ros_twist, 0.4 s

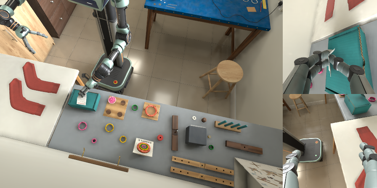R 392 -262 182, 1 67 -74, 100 -1 0, 126, tips 0 -75 146, 12 74 147, -12 74 146. L 604 167 106, 70 -45 -56, -67 -13 -73, 0, tips 0 5 145, 12 -8 146, -12 -6 147. Base. Camera 858 657 1131, -37 -11 -92, -36 93 3

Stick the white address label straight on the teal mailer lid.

right_twist: {linear: {x: 0.000, y: 0.000, z: 0.000}, angular: {x: 0.00, y: 0.00, z: 0.00}}
right_gripper: {position: 0.126}
right_thumb: {thumb_x: 0.000, thumb_y: 0.000, thumb_z: 0.000}
right_index: {index_x: 0.000, index_y: 0.000, index_z: 0.000}
right_middle: {middle_x: 0.000, middle_y: 0.000, middle_z: 0.000}
left_twist: {linear: {x: -0.007, y: -0.001, z: -0.046}, angular: {x: -0.18, y: 0.89, z: 0.00}}
left_gripper: {position: 0.000}
left_thumb: {thumb_x: 0.000, thumb_y: 0.000, thumb_z: 0.000}
left_index: {index_x: 0.000, index_y: 0.000, index_z: 0.000}
left_middle: {middle_x: 0.000, middle_y: 0.000, middle_z: 0.000}
cmd_vel: {linear: {x: 0.000, y: 0.000}, angular: {z: 0.000}}
